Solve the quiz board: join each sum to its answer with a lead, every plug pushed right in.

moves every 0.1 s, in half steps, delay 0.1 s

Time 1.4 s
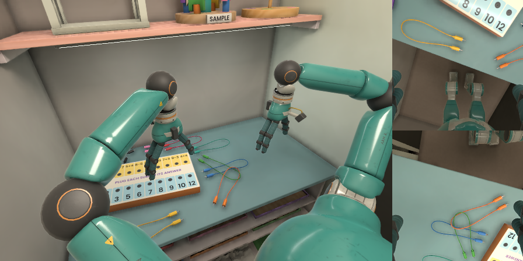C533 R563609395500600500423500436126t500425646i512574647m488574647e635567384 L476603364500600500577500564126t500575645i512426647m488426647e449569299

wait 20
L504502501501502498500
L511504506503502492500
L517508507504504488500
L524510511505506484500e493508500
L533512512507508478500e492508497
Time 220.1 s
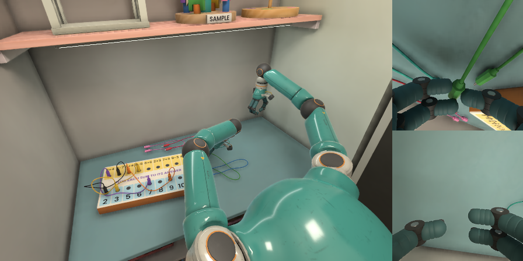C533 R579638501500600500418500442022t500480629i512519631m488519631e620606444 L505670459446580527468510406005t500512629i512487630m488494629e494610384

L527446477514510500500t500498499i500503499e471446486
L529438473519514500500
L529438473523516501500m500499500
L529438473527516498500
L526436474529518499500
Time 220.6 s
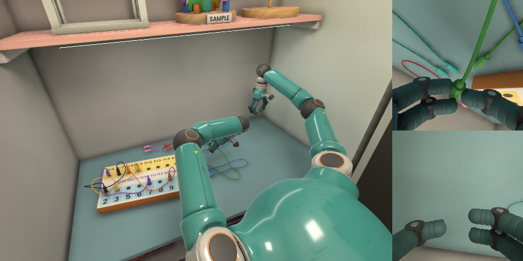C533 R579638501500600500418500442022t500480629i512519631m488519631e620606444 L512655453450575543459523412005t500512630i512487631m488493630e487597380

L525438476529520499500
L524438477530522498500
L523436479532522499500e469456471
L520436480533522500500
L520434480533522500500
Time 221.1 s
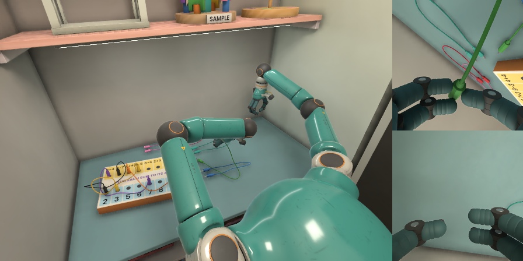C533 R579638501500600500418500442022t500480629i512519631m488519631e620606444 L519637447462559571444546431006t500512630i512487631m488492630e477585373

L516434482533522500500
L514434485533522500500
L514434485533522500500e471480472
L514432485532522499500e471482472
L512432489532520499500e471486475
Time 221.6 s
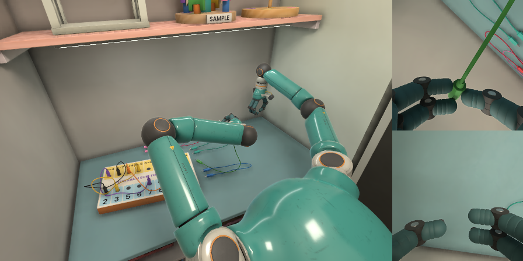C533 R579638501500600500418500442022t500480629i512519631m488519631e620606444 L524618443480532592433564463006t500512630i512487631m488492630e469579365

L509432489532520499500e471490475
L509432489529520499500
L508430491528518501500
L510432492528518501500
L510432492526518500500e476496478
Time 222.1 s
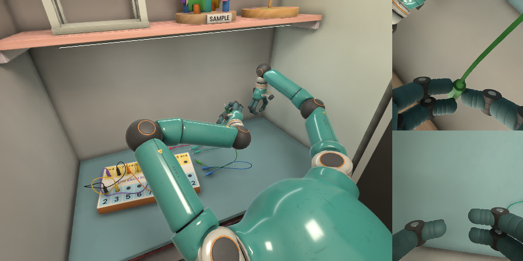C533 R579638501500600500418500442022t500480629i512519631m488519631e620606444 L528598440498505600429570495006t500512630i512487631m488492630e461576358

L507430493524516499500e479494477
L507430493523516498500e481494478
L507432493520514498500e483498482
L507430493519512500500e479514492
L506430494519512500500e482518495
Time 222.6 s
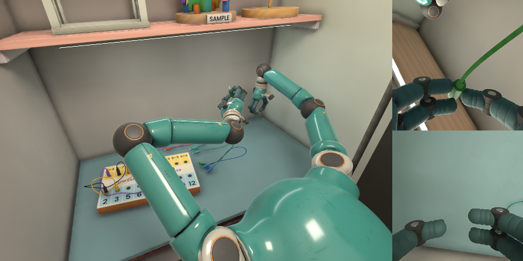C533 R579638501500600500418500442022t500480629i512519631m488519631e620606444 L530581438512484598430569520006t500512630i512487631m488492630e455575352

L506428494514510500500e490500489
L509430494510506499500e500484486
L508446495507504500500e503482488
L504464498e500494496
L501484498e499502502
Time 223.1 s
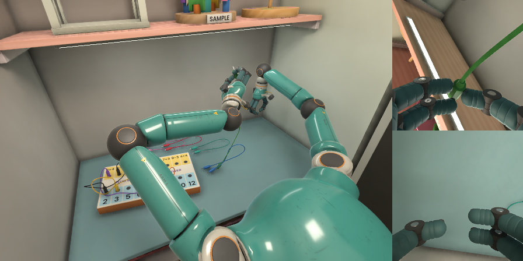C533 R579638501500600500418500442022t500480629i512519631m488519631e620606444 L533560436521471593433565535006t500512630i512487631m488492630e453574350

Le499504502
L500500500
hold
R500498500
hold
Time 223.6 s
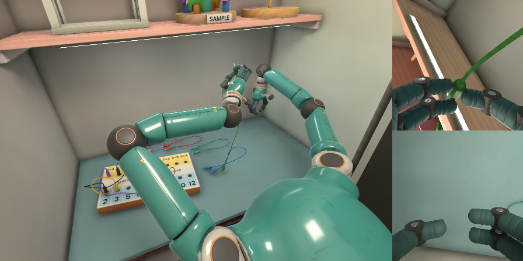C533 R579638501500600500418500442022t500480629i512519631m488519631e620606444 L533558436521471593433565536006t500512630i512487631m488492630e453575350

hold
L500492500
L500480500
L503466499e504492498
L504456500e502500504
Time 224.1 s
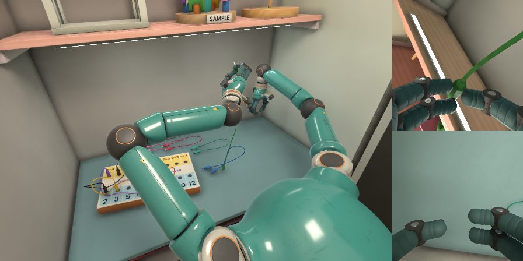C533 R579638501500600500418500442022t500480629i512519631m488519631e620606444 L533556436521471593433565536006t500512630i512487631m488492630e453574349

L504452500e505502508
L506452502e509500508
L510450499e513492506
L514450500e518490509
L519452500500500500500e520492513
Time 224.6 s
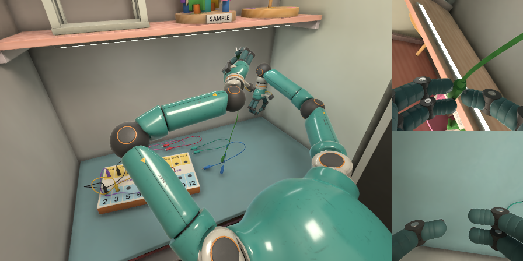C533 R579638501500600500418500442022t500480629i512519631m488519631e620606444 L534545436521471593433565535006t500512630i512487631m488492630e455573351

L521458501i500504498e525490513
L525460502t500497498m500501500e530490517
L532462502e533496523
L538470503e538500529
L538476503e538504529
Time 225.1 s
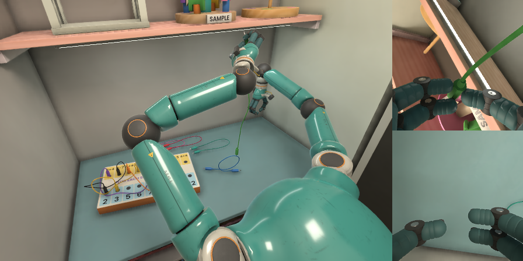C533 R579638501500600500418500442022t500480629i512519631m488519631e620606444 L541532436521471593433565535005t500512630i512487631m488493630e463571355

L532484502e531502522
L522494500
L511498498t500498499
L504500500i500503498m500499500
hold
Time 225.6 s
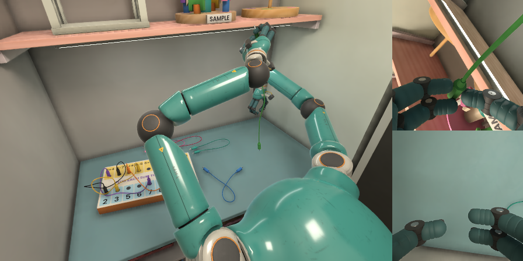C533 R579638501500600500418500442022t500480629i512519631m488519631e620606444 L549528436521471593433565535005t500512630i512487631m488493630e470571360

hold
hold
hold
hold
hold
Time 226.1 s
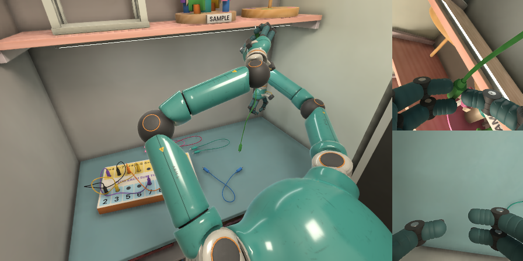C533 R579638501500600500418500442022t500480629i512519631m488519631e620606444 L549528436521471593433565536006t500512630i512487630m488492629e470571360

hold
hold
hold
hold
hold
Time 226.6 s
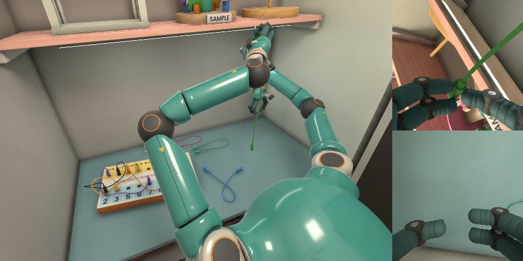C533 R579638501500600500418500442022t500480629i512519631m488519631e620606444 L549528436521471593433565536006t500512630i512487630m488492629e470571360

hold
hold
hold
hold
hold
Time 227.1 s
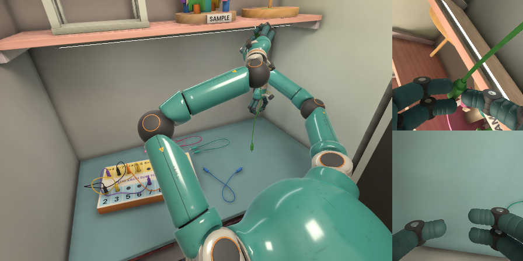C533 R579638501500600500418500442022t500480629i512519631m488519631e620606444 L549528436521471593433565536006t500512630i512487630m488492629e470571360

hold
hold
hold
L494516513498500499500
L488534526496502495500
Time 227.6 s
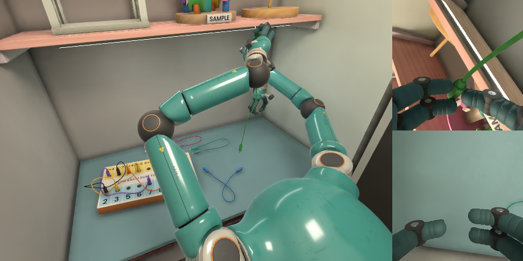C533 R579638501500600500418500442022t500480629i512519631m488519631e620606444 L549528436521471593433565536006t500512630i512487630m488492629e470571360

L479562544487512480500
L470582554478520464500
L462588552471524456500e460578522
L456586539466524452500e454574509
L452584524465522451500e451574499
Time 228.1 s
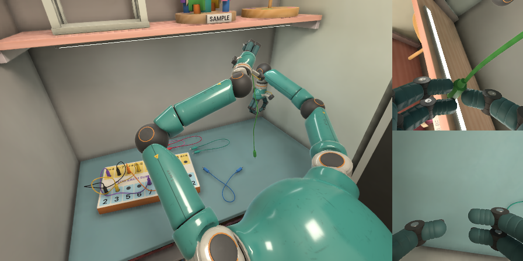C533 R579638501500600500418500442022t500480629i512519631m488519631e620606444 L543546448527480594455584531006t500512630i512487630m488492629e463586366

L447586516463520450500
L440584509460518451500
L438582503459516453500
L437580498457512451500
L437578495456510453500e453548463
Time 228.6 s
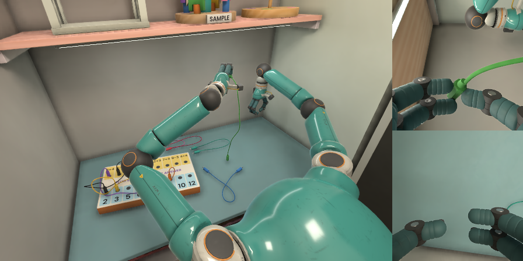C533 R579638501500600500418500442022t500480629i512519631m488519631e620606444 L528569452539498592503600500006t500512630i512487630m488492629e449606363

L433578493455508455500e452540455
L430576491455506455500
L428574490454504457500
L427576489451502457500
L427572489451500457500
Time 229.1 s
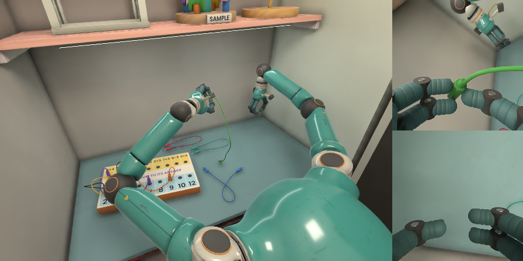C533 R579638501500600500418500442022t500480629i512519631m488519631e620606444 L509591449549517586543581459006t500512630i512487630m488492629e437619352

L424572489449498458500
L421570490448496459500
L418566491448494462500
L417562492447490464500
L413562495446488466500e492502486
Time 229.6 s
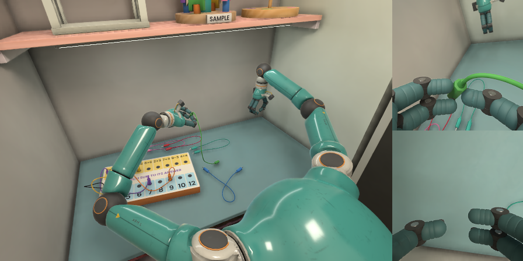C533 R579638501500600500418500442022t500480629i512519631m488519631e620606444 L488611446557535575568531434006t500512630i512487630m488492629e431627342

L408562496447488468500e495496492
L401562496450486471500
L400558498454486475500
L403554500462488481500
L426542500478494490500
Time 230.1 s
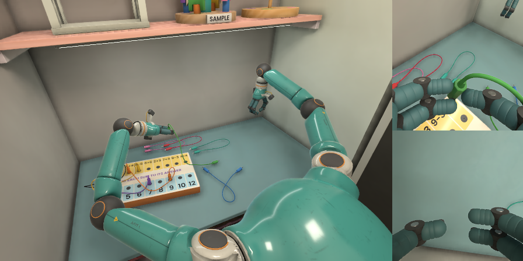C533 R579638501500600500418500442022t500480629i512519631m488519631e620606444 L464626445561549562577482439006t500512630i512487630m488492629e431628341

L451530499i500502499
L477514499
hold
L500500500500498500500
hold
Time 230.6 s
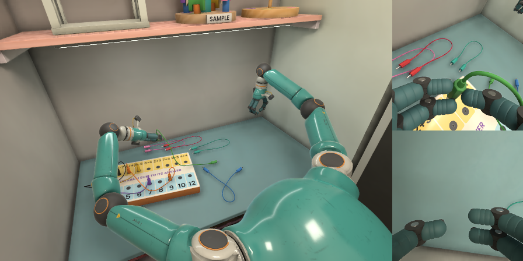C533 R579638501500600500418500442022t500480629i512519631m488519631e620606444 L450635445562553557577468445006t500512630i512487630m488492629e432628343

hold
L494500480500500504500
L489502458498500506500
L488516448495500511500
L490534453495500516500
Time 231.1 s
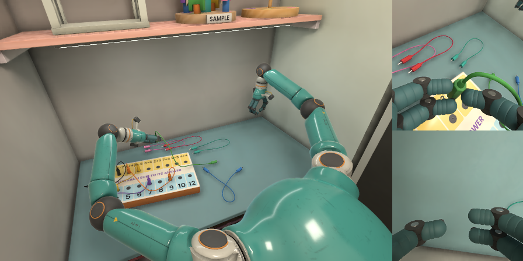C533 R579638501500600500418500442022t500480629i512519631m488519631e620606444 L448635440561555558579470446006t500512630i512487630m488492629e429628338

L494558472495500511500e488512464
L498574489497502505500
L501580498
L502580501
L500564500
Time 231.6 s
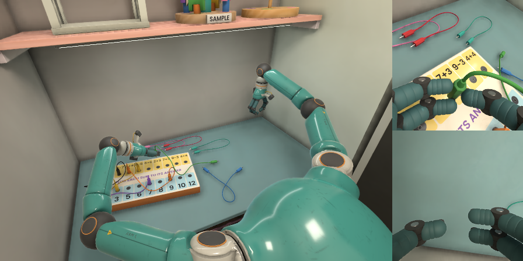C533 R579638501500600500418500442022t500480629i512519631m488519631e620606444 L447651433556562555581474447006t500512630i512487630m488492629e427634330

L498544499
L500524500
hold
hold
hold
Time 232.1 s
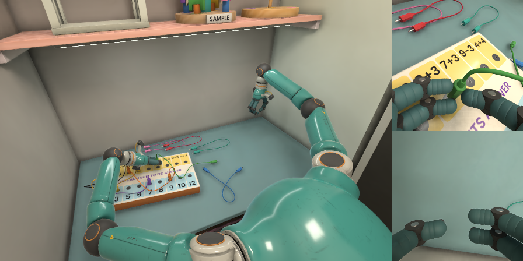C533 R579638501500600500418500442022t500480629i512519631m488519631e620606444 L447662433556562555581474447006t500512630i512487630m488492629e427639329

L501502498
L499506497
L499508497
L500508500t500497498i500503499m500501500
L500508500498500503500t500495497i500505498m500503499
L500506500493500507500t500492495i500508497m500505498
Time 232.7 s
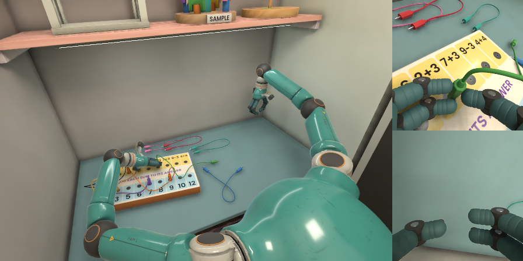C533 R579638501500600500418500442022t500480629i512519631m488519631e620606444 L447663433556562555581475447005t500512630i512487631m488493629e427640328

L501506498486500515500
L501508498483500520500
L501506498482500521500i500509496
L500504500479500522500
L500504500478500524500t500492495i500511494m500501499
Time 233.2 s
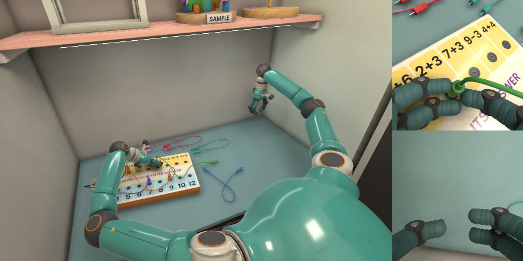C533 R579638501500600500418500442022t500480629i512519631m488519631e620606444 L447665433545577546584480450003t500511629i512486631m488497628e428635332

L500504500482500521500t500493496i500510495m500501500e507468526
L500504500489500514500
Lt500491495i500511494m500501499
Lt500489493i500513493m500502498
Lt500488492i500514492m500504497
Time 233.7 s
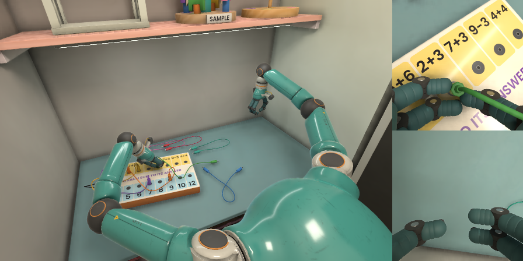C533 R579638501500600500418500442022t500480629i512519631m488519631e620606444 L447666432534587536587486452002t500511629i512486631m488498627e429628338

Lt500487491i500516491m500504498
Lt500485489i500518489m500505497
L500506500m500504498
L500510500502500501500t500484489i500519489m500504497
L500516500m500504498
L500520500
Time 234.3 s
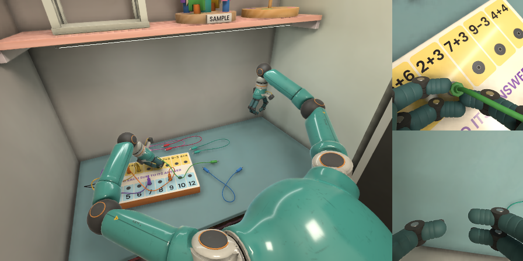C533 R579638501500600500418500442022t500480629i512519631m488519631e620606444 L447666432533587537587487452000t500510629i512486631m488501626e429629338

L500522500
L500522500
L500522500
L500518500t500491495i500511495m500502499
L498514499t500499500i500502500m500501500
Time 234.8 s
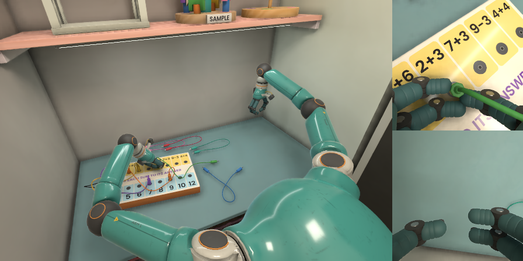C533 R579638501500600500418500442022t500480629i512519631m488519631e620606444 L447667432533586538587488452000t500511629i512486631m488501626e429630337

L498508499t500501500i500499500m500499500
L500498500t500503500i500497500m500497500
L502484501t500504500i500496500m500496500
L502476501t500507500i500493500m500488502
L499476502505500492500t500514500i500486499m500483502
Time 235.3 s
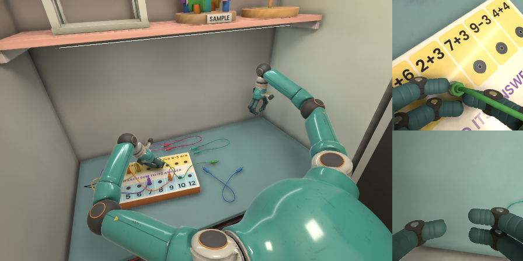C533 R579638501500600500418500442022t500480629i512519631m488519631e620606444 L447666432533587537587487452007t500514630i512483631m488498626e429629337

L495480504517500473500t500514499m500479503
L491484506526500460500t500510500i500494500m500482503
L488486507531500456500
L490488508525500464500
L495494504514500483500
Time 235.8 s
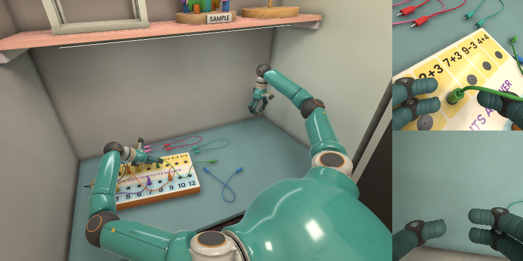C533 R579638501500600500418500442022t500480629i512519631m488519631e620606444 L445661434556565552581472448040t500529630i512472631m488474630e428636333

hold
Lm500499500
hold
L498500499
L491484492
L482464484
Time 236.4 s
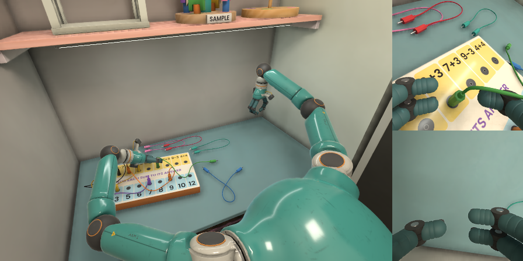C533 R579638501500600500418500442022t500480629i512519631m488519631e620606444 L445660434559561554579471447041t500530630i512472631m488472631e428638332

L466434471e488462485
L452410460e486448481
L449400453500502500500e489446481
L456408458502504501500t500496500i500504500m500503500e493452488
L488440478514518516500t500494500i500505500m500505500
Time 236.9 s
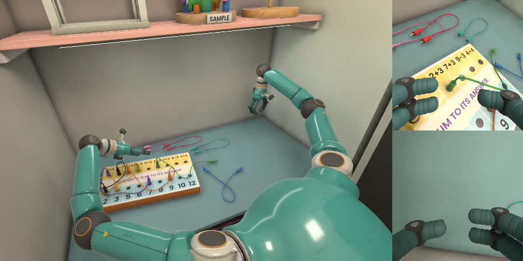C533 R579638501500600500418500442022t500480629i512519631m488519631e620606444 L434638424559561554579471446040t500529630i512472631m488472631e425628327

L524480503526536533500i500505500m500505500
L544500516532546539500i500505500m500505500
L552502519534548540500t500498500i500505500m500505500
L554502520534546540500t500498500
L557502522532548539500t500497500
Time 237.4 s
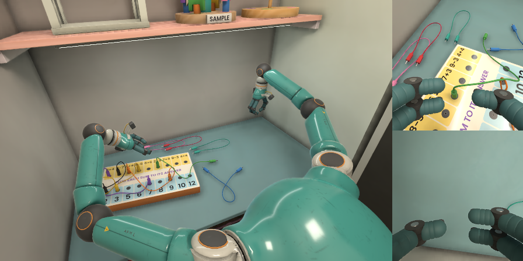C533 R579638501500600500418500442022t500480629i512519631m488519631e620606444 L442634426557566549557511418027t500523630i512480631m488480630e426625330

L558504520530550538500t500500499i500502499
L560506522531550537500t500496497i500504498m500504498
L560508522532550535500t500499500i500501500m500501500e512500529
L561506523532552535500t500499501i500499501m500499501e515496533
L561506523530554535500i500498501m500498501
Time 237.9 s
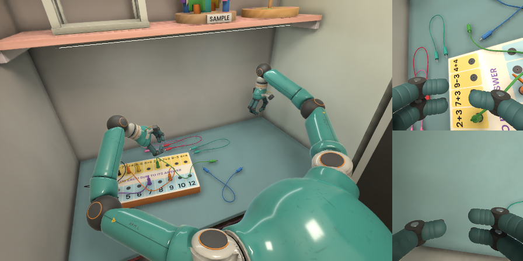C533 R579638501500600500418500442022t500480629i512519631m488519631e620606444 L458635432554572543504549413021t500520629i512483630m488483630e429626338

L563508521530554535500
L563510521529552533500
L561512523528554530500
L561514523528556530500
L561516523528556530500
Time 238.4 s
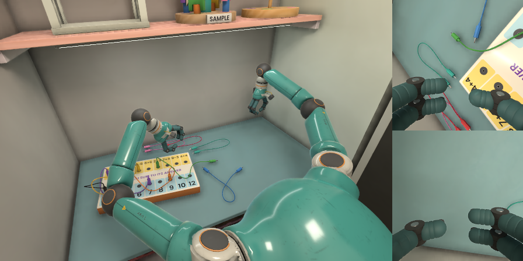C533 R579638501500600500418500442022t500480629i512519631m488519631e620606444 L476638438551578537447562442023t500520630i512481631m488481631e436626349

L561516523527558529500
L561518523527558529500
L561520523526558526500
L560522522526558526500e534494536
L559526519526560526500
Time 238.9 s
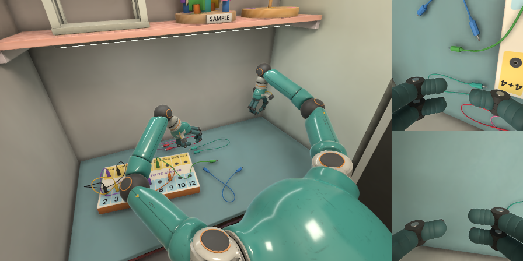C533 R579638501500600500418500442022t500480629i512519631m488519631e620606444 L493643444547583530414550498023t500520630i512481631m488481631e445626360

L558528520524562525500
L556538519523562524500
L555542518524562522500
L549554517525562521500
L542564515521560518500
